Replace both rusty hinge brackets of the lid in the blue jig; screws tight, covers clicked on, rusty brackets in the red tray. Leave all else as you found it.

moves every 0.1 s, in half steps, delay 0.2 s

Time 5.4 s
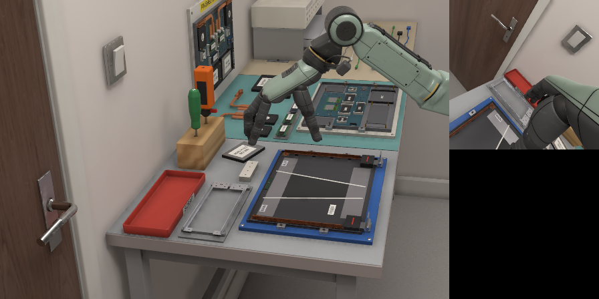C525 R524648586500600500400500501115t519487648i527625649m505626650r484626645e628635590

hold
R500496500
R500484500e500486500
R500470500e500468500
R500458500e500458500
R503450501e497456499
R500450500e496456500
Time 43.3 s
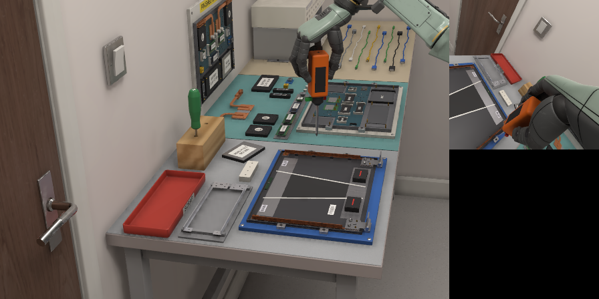C525 R554634643498600501402499482035t520529649i531583650m509583650r486552567e640615600

R584512468499484496500
R573512472498486498500
R553516479498490498500
R534522486500494498500
R517524493
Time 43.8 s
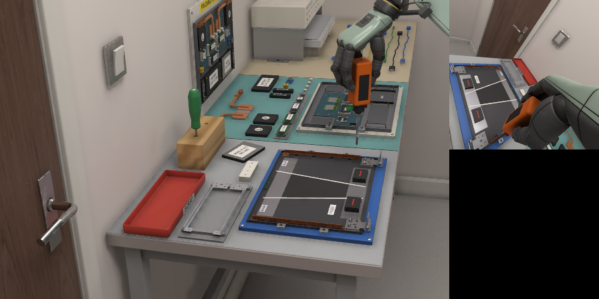C525 R575638635499600500405499469035t520529649i531583650m509583650r486552567e652618589

R506522497
R502512500
R502504500
hold
hold
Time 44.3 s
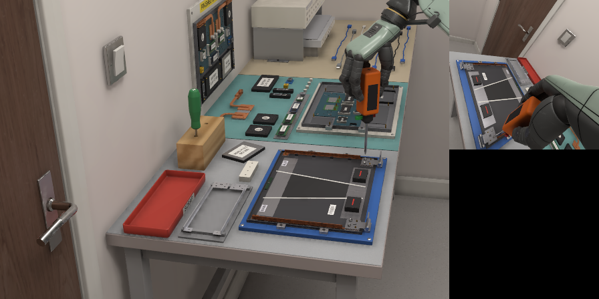C525 R578643634500600500405500468035t520529649i531583650m509583650r486552567e655618586

R502502502498500500500
R502508502t507546481
R502510502
R502510500
R500510500
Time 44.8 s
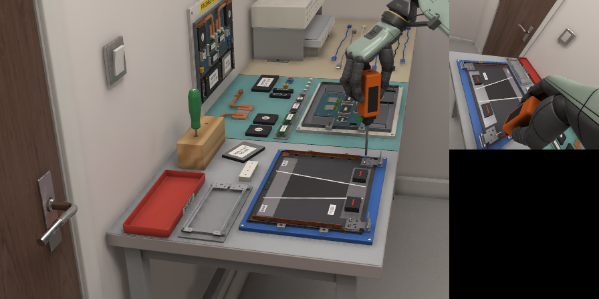C525 R578644634500600499405499467035t521529649i531584650m509583650r486552567e655618586

R500510500
R500510500
R502514500
hold
hold
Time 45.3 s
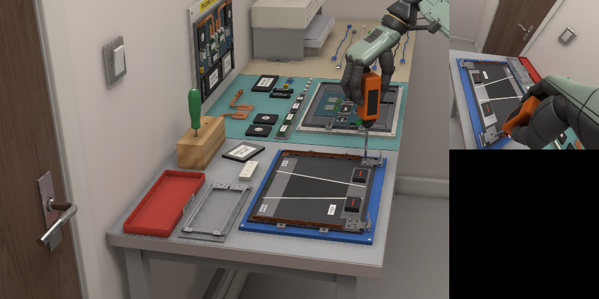C525 R578646634499600500405499468035t522529649i531584650m509583650r486552567e655618585

R500514498
hold
Rt504546480i497476492
hold
hold
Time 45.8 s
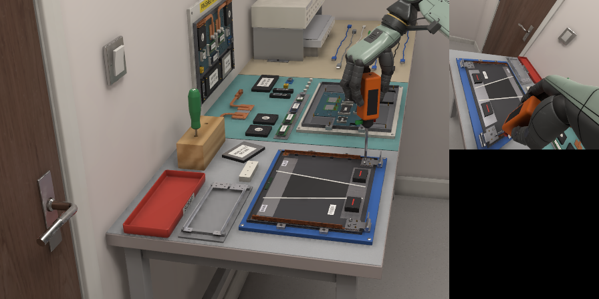C525 R578646634499600500405499468035t522529649i531584650m509583650r486552567e655618585

hold
hold
hold
hold
hold
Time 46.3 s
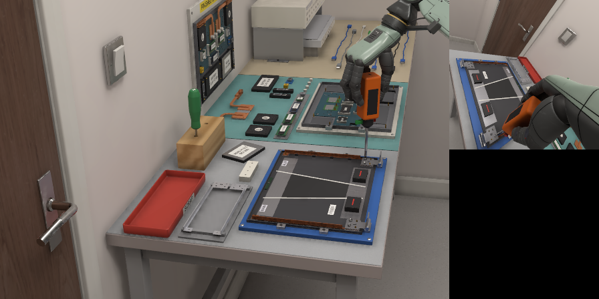C525 R578646634499600500405499468035t521529648i531583649m509583650r486552567e655618585

hold
hold
hold
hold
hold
